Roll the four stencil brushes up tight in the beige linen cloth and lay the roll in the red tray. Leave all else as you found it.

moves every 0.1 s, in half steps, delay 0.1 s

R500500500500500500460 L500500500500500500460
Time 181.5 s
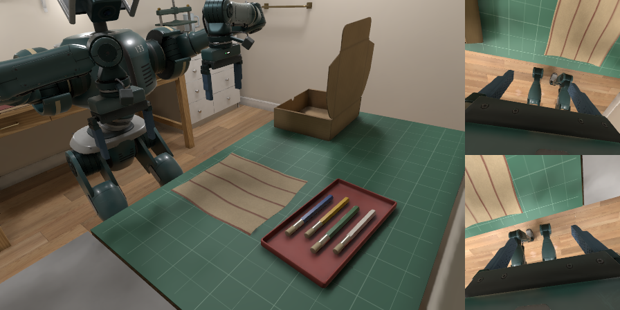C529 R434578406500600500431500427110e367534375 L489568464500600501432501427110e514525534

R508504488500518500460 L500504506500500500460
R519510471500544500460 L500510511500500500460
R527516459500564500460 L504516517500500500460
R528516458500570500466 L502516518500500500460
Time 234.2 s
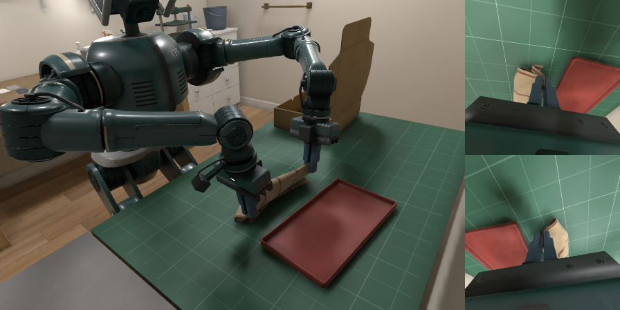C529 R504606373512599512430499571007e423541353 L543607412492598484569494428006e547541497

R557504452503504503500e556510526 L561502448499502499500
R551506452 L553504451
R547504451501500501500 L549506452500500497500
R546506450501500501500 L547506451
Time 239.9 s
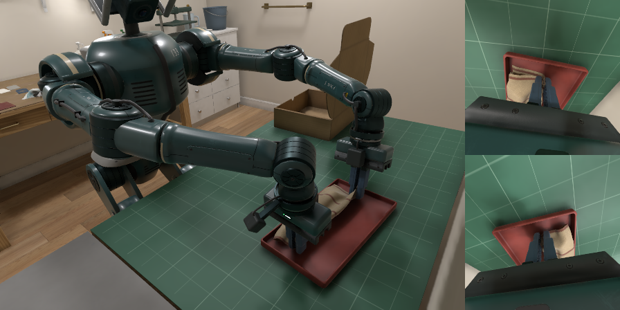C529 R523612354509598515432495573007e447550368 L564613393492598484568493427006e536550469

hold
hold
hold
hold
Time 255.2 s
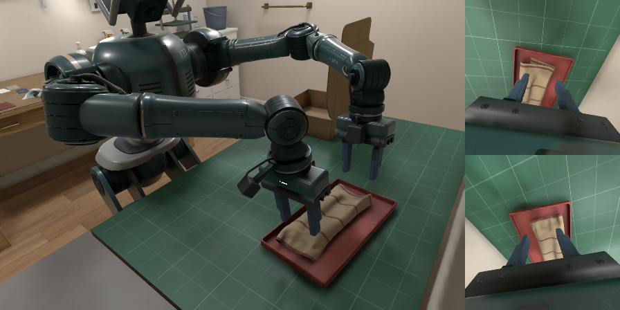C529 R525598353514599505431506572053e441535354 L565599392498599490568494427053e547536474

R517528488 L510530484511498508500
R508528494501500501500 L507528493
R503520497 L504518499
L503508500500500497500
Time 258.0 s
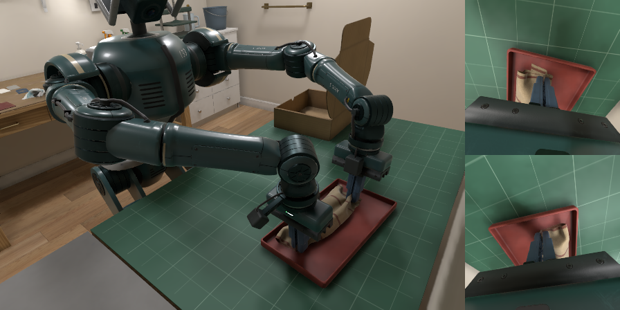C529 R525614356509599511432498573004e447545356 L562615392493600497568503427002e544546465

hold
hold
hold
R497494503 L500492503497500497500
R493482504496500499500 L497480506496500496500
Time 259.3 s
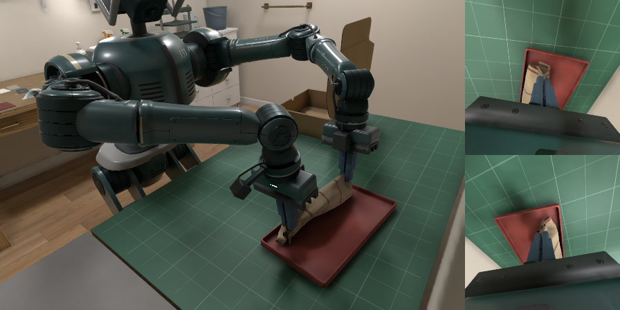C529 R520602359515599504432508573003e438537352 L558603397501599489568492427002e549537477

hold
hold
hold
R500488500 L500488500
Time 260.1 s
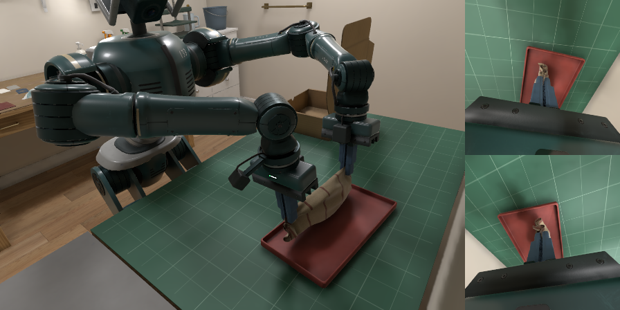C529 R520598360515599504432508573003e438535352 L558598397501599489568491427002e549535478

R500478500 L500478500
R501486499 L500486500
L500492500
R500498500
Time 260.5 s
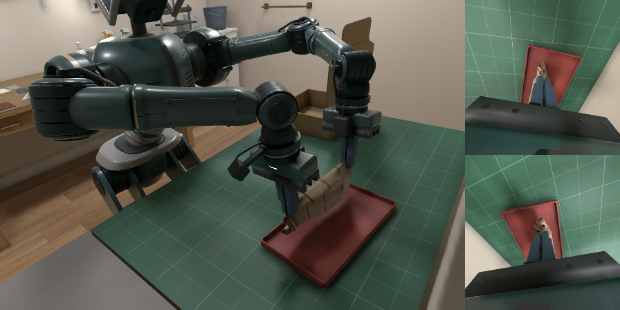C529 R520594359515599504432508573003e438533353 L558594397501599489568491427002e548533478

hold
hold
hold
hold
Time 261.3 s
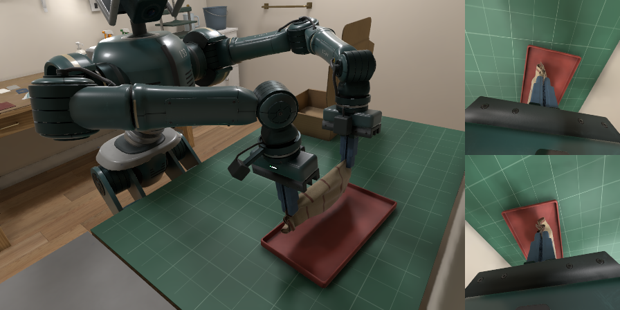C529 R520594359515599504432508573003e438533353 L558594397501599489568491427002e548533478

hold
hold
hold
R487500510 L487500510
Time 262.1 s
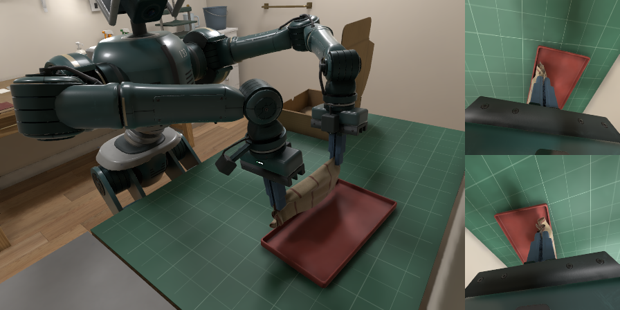C529 R514594365516599503432509573003e433532351 L551594402502599488568490427002e550532483

R423508557497500497500 L425510558497500497500
R425516558496500496500 L425516558496500496500
R427524558494500494500 L430524558494500494500
R434530554491500494500 L436532555491500494500
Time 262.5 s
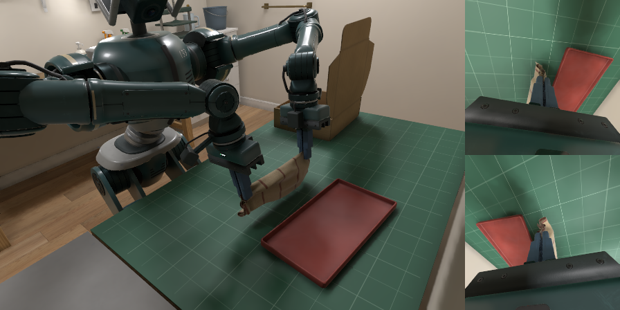C529 R498596377520598500432514572003e422528347 L536597414505599485568485428002e552529494

R443536548490500493500 L444536549490500493500
R454540542488500489500 L454540542488500489500
R460542539487500488500 L463542539488500486500
R467542535487500488500 L467544535487500488500e503512508
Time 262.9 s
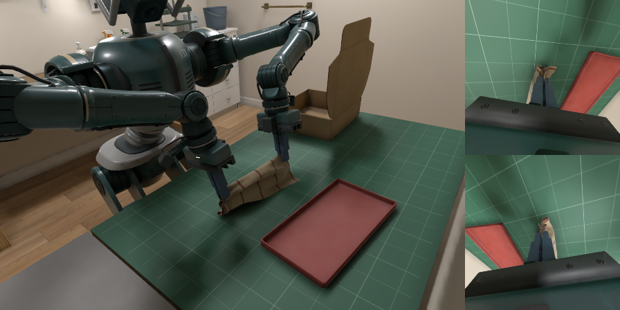C529 R487603387526596492434524571003e417529346 L525604424512597477566475429002e553531501

R471540530487500488500 L471542530487500488500
R476534524488500489500 L476534524488500489500
R482526519490500490510 L482526519490500490510
R489514512494500494509e517506505 L492514511
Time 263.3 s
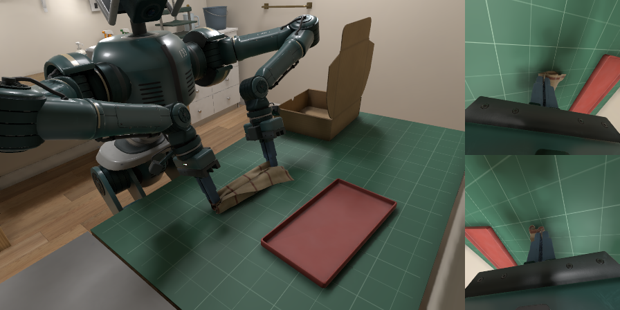C529 R481611393535592484436536568003e421533346 L519612430520593468564463432002e554534502

R494504506497500497513 L494506506499500499515
R497498503 L497498503
R499492501501500501500 L497492503
R496478504506500506500 L494478506504500504500
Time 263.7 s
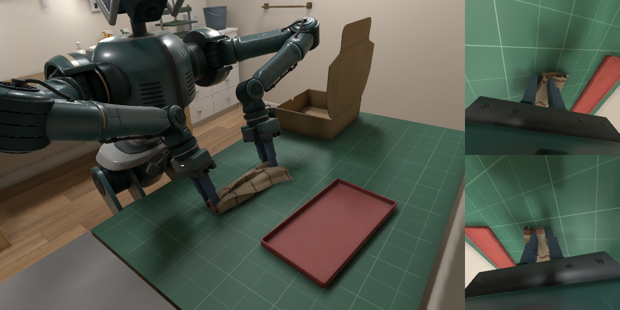C529 R480612394536591482437539567020e423533346 L518613432521592467563461433020e554536502

R494464506510500513506 L493464507512500511506
R500458500516500518500 L500456500519500518500
R511456488522500521504 L511456488522500521504
R528470471526500522500 L526470470524500524500
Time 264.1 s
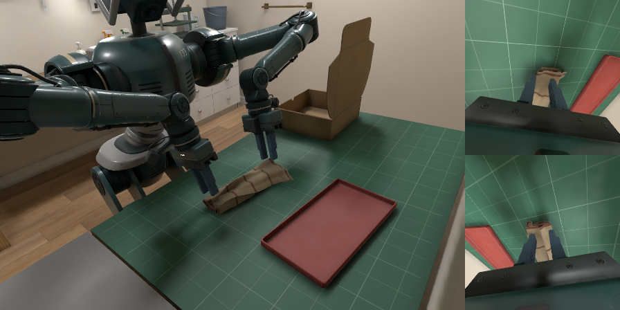C529 R480604394525596492433523571030e418528346 L518605432511597478567476429031e553530504

R540486461526500522500 L539486457524500524500
R543502458522500521500 L540500455520500519500e498502459
R535508464516500515500 L535506464514502514500
R521508478509500508500 L521508478510502510500
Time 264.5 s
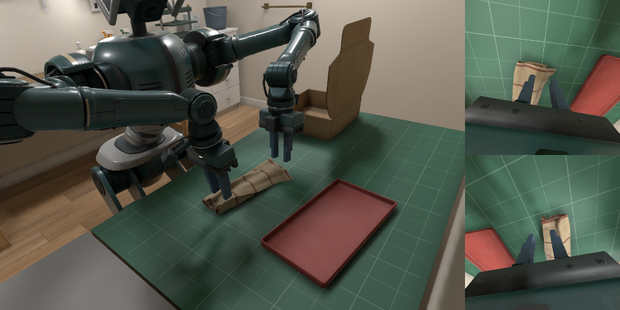C529 R488602387513599506432504573030e418530346 L525603424498600491568495427031e552530499

R510506490504500504500 L510508490506500506500
R503504497
hold
R499500501500500500500
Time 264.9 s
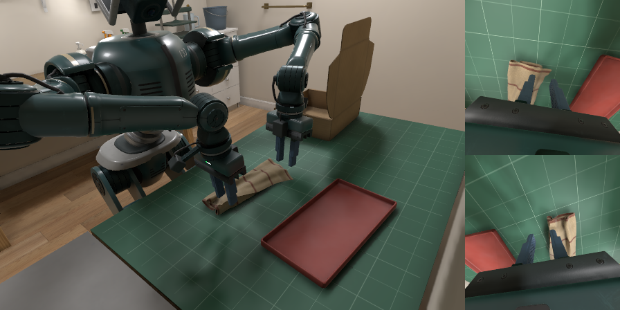C529 R489603384510599510432500573030e420532346 L527604422495600495568500427031e552531495

hold
R499500501500500500506 L501500499500504500500
R493502504 L500500497500526497500
R486502509 L497500494500552497500
R483502512e492492500 L497500494500566497500
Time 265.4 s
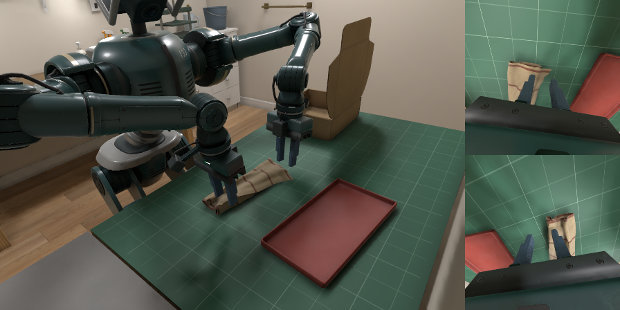C529 R489604385509599510432499573036e419532346 L527604422495600495563499422031e552531494

R483502512 L498500493500568497500
R485502510 L498500493499568496500
R487500510 L498500493500568494500e497498486
R490500507 L498500493501568496500
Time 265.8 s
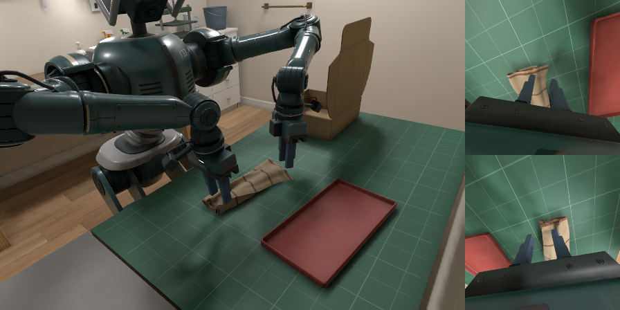C529 R485604387510599510432500573036e418531346 L527604420495600497520498402031e552533492

R492502506 L498500493500568497500
R493504504 L500502494500566497500
R496504504 L500500494499568496500
R497504503 L498500493499568496500
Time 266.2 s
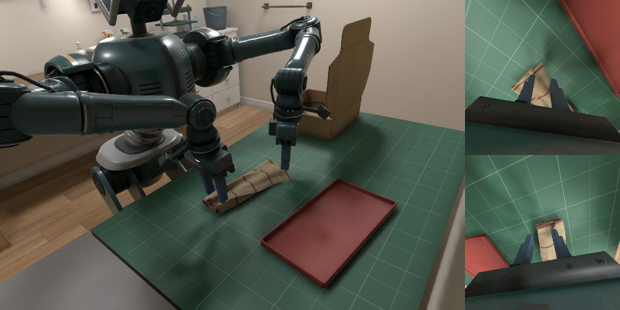C529 R484604389510599510432500573036e417531346 L527605419497600499471498404031e552534490

R497504503 L497502494501568496500e497498489
R499506501 L500502494501568496500
L500502494500564497500
R500504500 L499510496500546497500
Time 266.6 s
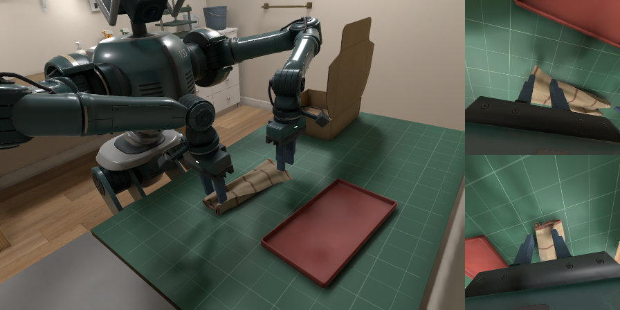C529 R483605389510599510432499573036e417531345 L526605418499600500429499430031e552534488

L499516496499528499500
L499514496500512500500
R500502500 L501508499500504500500
hold
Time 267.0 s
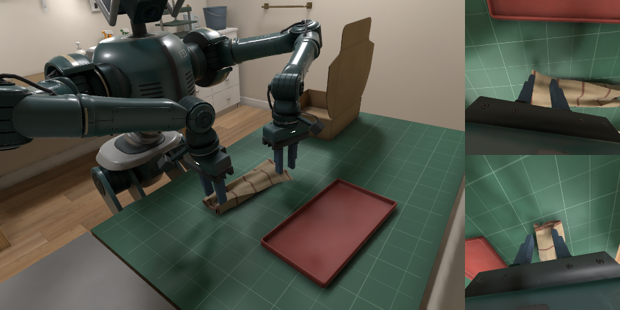C529 R483606389510599510432499573036e417532345 L526607417500600500414500448031e552536487

R500502500
hold
hold
L497510503
L494528506
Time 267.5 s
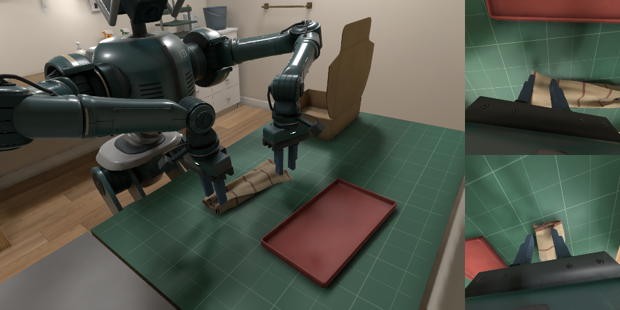C529 R483606389510599510432499573036e417532345 L526607417500600500414500448031e552536487

L496540507
L497542503
L500536500
L500530500
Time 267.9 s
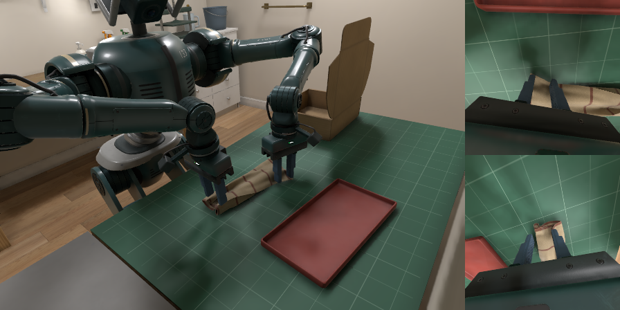C529 R483606389510599510432499573036e417532345 L525615418500600500414500448030e552540486

L500522500
hold
L499516501501500501492
L496512499
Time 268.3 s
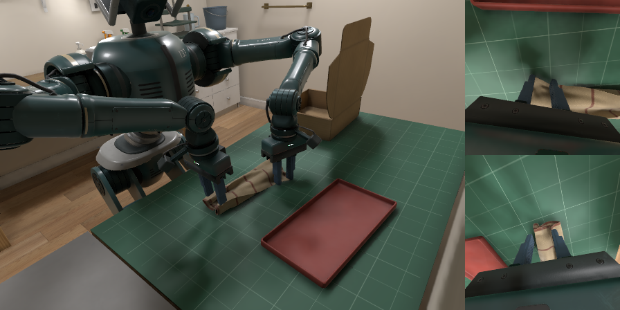C529 R483606389510599510432500573036e417532345 L525616418500600500414500448030e552541486

L494510497500500500490
L494508497500500500493
L493508496500500500490
L493506496
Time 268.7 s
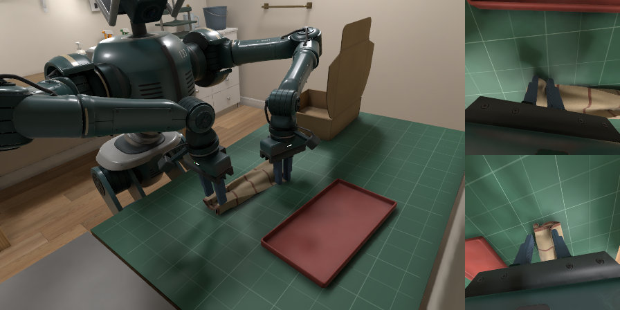C529 R483606389510599510432499573036e417532345 L524616417500600500414500448013e552541485

L494508497499500501495
L491508497
L493508499500500500500
L491508497500500500495
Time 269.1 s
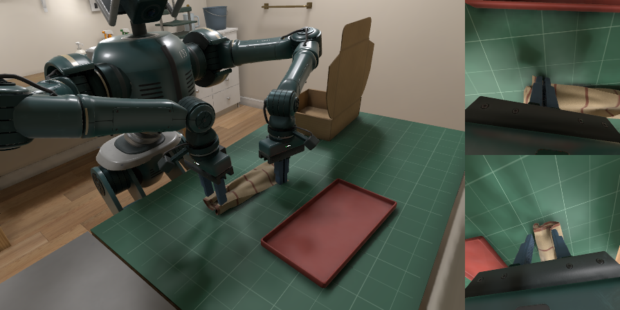C529 R483606389510599510432500573036e417532345 L524616416500600500415500448004e552541484

hold
L496506499
hold
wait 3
R504512493507500507493
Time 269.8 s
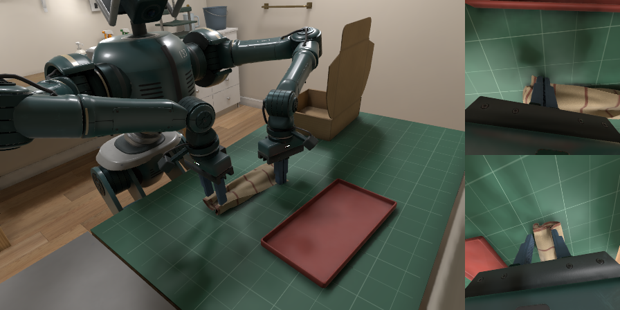C529 R483606389510599510432499573036e417532345 L523616416501600500415501448002e551541484

R508522489513500512500
R508526491512500511500
R503520497504500504491
R497512503
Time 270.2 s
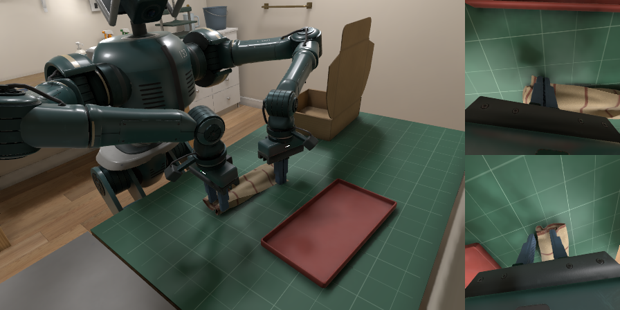C529 R484610388503599516432490573025e419535345 L523616416501600500415500448002e551541484

R496506504500500500490
R494504506
R492502506500500500494
R492500506500500500495
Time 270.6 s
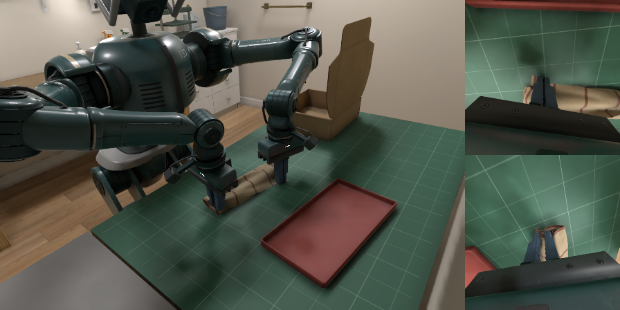C529 R483611389503599516432490573007e419536345 L523616416501600500415500448002e551541484

R494498506
R499500501
R501500499
R501500499
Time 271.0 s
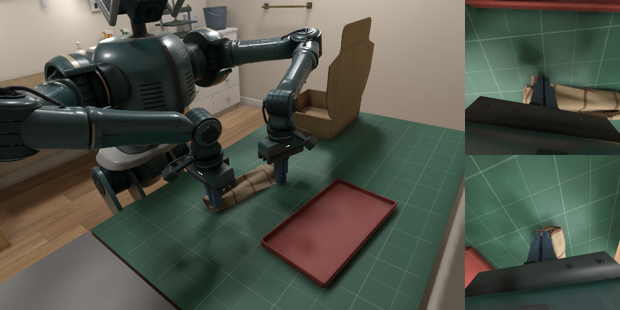C529 R482611389503599516432490573003e419536345 L523616416501600500415500448002e551541484

R499498501
hold
hold
hold
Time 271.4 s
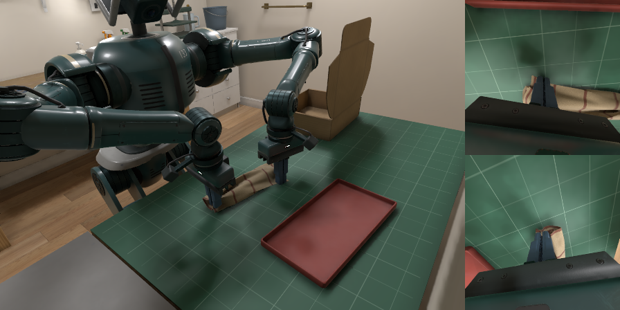C529 R482611390503599516432490573003e419536345 L523616416501600500415500448002e551541484

hold
hold
R501496499504500501500 L496492499503500506500
R501488499507500504500 L494476497506500508500
R504478496509500508500 L500458494510498510500
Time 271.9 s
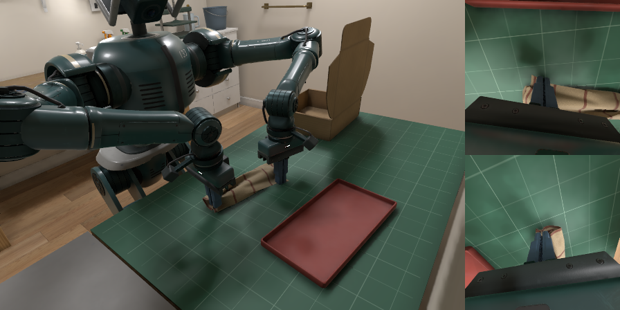C529 R482611390503598517432489572003e418536345 L523615416499600501414500448002e551541483

R507470493512500511500 L507450496513498512500
R511468488514500514500 L511448494516494515500
R512468487517500517500 L514448491519492515500
R515472487519500518500e524496507 L514456488520490514500
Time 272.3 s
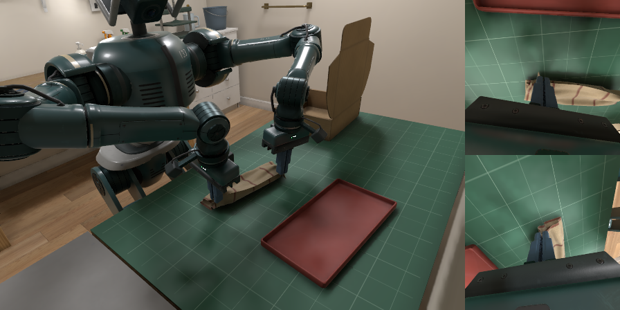C529 R484605388496597525433478571003e419535345 L524606415490599509416497446002e551538482

R515480484517500517500e527502507 L517466486519490515500
R517490483517500517500 L519482483517492514500
R515500484517500517500 L519494483514492511500
R514506486514500514500 L517506486513492507500
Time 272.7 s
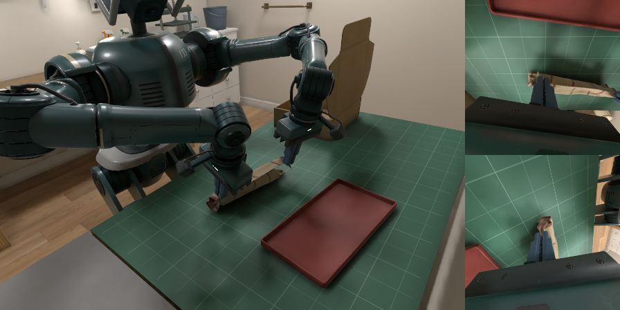C529 R487601385484591537437461567003e425536346 L527599412479595521420496440002e548537475

R511510488510500510500 L513510490510494504500
R507508493507500507500 L507510493506498503500
R503506497504500504500 L504508496
R501502499
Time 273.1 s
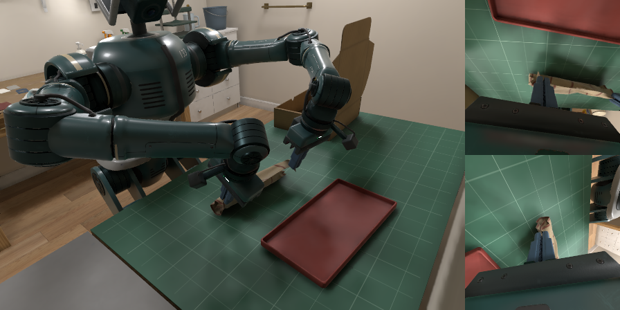C529 R489602382477586545441451564003e430540348 L530600410474593528423497437002e546540470

hold
hold
hold
R507506493504500504500 L504508496504498504500
